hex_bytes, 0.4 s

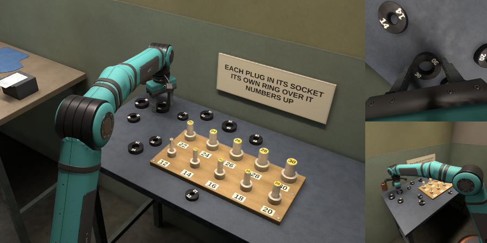R -80 834 1283, 0 100 0, -80 0 -60, 66. Camera 830, 0 58 82, 100 0 0

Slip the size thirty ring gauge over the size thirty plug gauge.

7FC7FF7F57FF807800841
